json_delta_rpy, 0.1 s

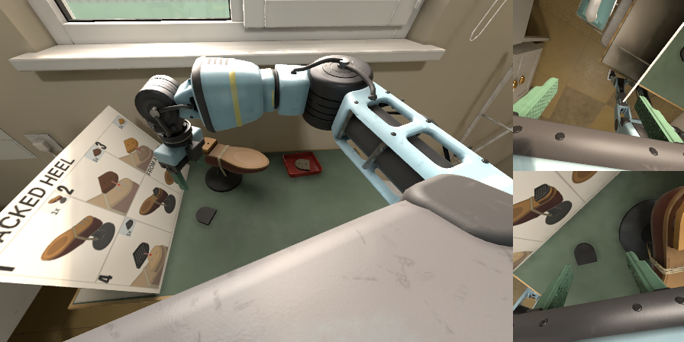R 474 23 1057, 1 0 -100, 75 -67 1, 76. L 334 370 1243, 0 0 -100, 0 -100 0, 110. Base. Head -21 48. Camera 123 -28 1412, 63 -24 -74, -36 -93 0

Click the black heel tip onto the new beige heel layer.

{"right": {"position": {"x": -11.9, "y": 1.2, "z": -19.3}, "rotation": {"roll": 0.1, "pitch": 0.2, "yaw": 0.2}}}
